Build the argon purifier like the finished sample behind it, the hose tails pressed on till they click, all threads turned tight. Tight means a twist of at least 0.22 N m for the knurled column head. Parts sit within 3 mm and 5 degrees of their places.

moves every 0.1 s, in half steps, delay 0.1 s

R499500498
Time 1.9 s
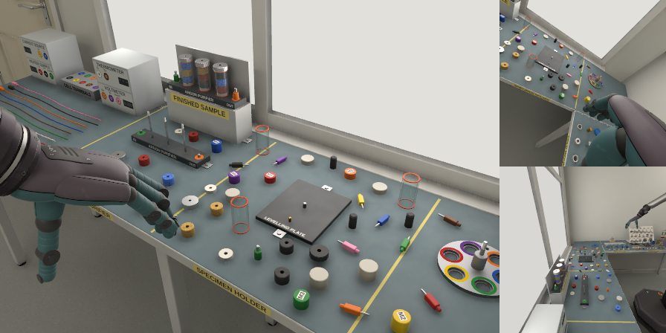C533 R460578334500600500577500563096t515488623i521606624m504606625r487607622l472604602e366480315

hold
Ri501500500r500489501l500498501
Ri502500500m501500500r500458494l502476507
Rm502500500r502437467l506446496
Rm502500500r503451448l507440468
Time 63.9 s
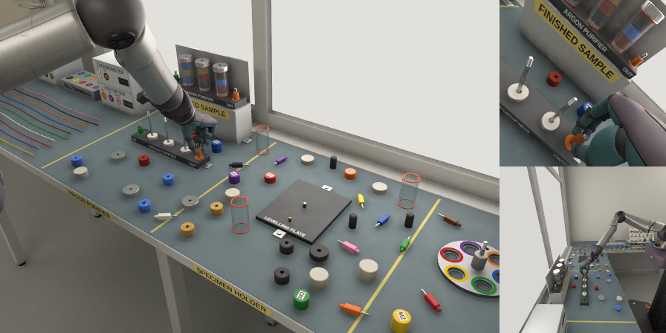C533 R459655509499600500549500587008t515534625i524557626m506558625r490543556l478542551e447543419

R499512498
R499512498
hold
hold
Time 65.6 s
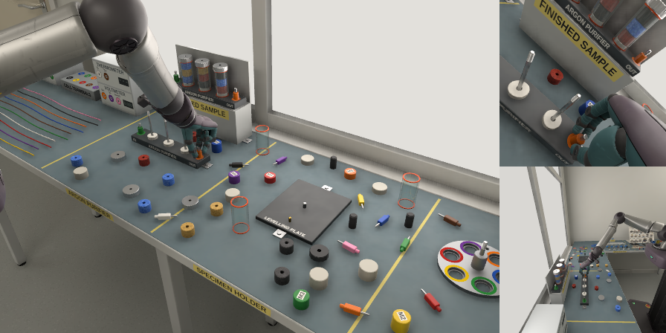C533 R459657509499600500549500587016t515530624i524560626m506561625r490543556l478542551e447544419

R497472499t500506500i500494500m500495500
Rt500506500i500493499m500495500
R499494498t500505500i500494499m500495500
R501500497t500505500m500495500
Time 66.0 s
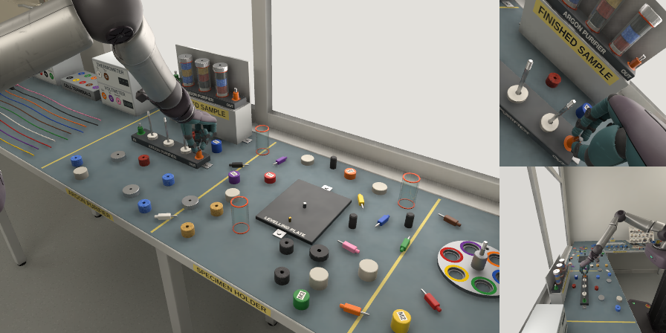C533 R459653509500600500549500587004t515536625i524554625m506556625r490540566l479539560e446540420

R501506497t500505500i500497500m500495500
R498514497t500503499i499500500m500499499
R498520497t500507497i499498499m500498498r500500498l500500498
R498526497t501512495i499496498m500497498r500500497
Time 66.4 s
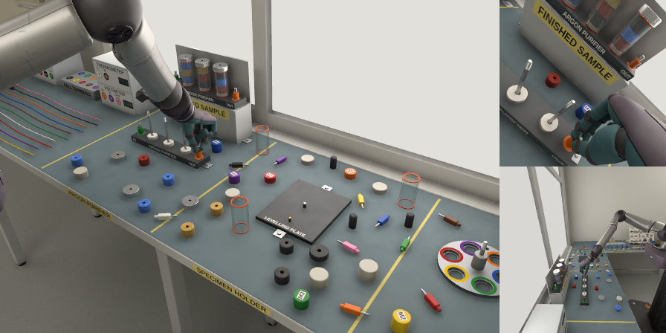C533 R459653509500600500549500587000t515538625i523551625m506552624r490540566l479539560e446541420

R498530497r500500497l501500497
R497534495r500500497
R497534495r500500497l501501497
Rr500500497
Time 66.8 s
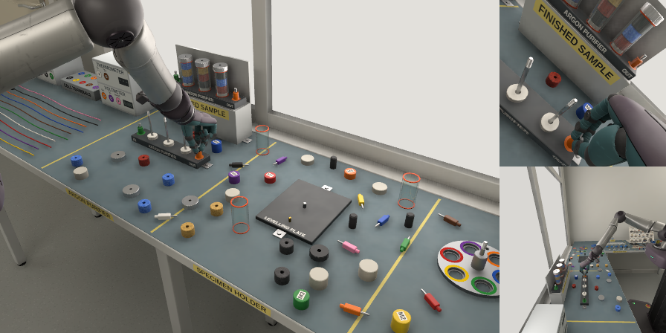C533 R459654510501600501549499587000t515538624i524550624m506550622r490540562l479539556e446542420

hold
Rr500501497l500500498
hold
hold
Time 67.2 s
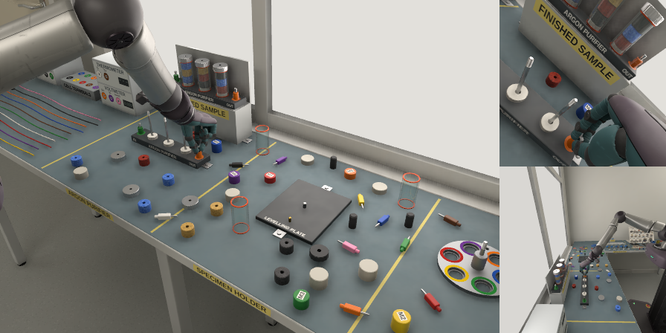C533 R459654510501600501549499587000t515538624i524550624m506550622r490540559l479540554e446542420

R497512495r500501498l500501498e504510495
R497494495t501510497i499498499m500499501
R498488497t500503499i500499499m500499500r499500500l500500501
R498488497t500498500i500501500m500500499r500499501l500499501
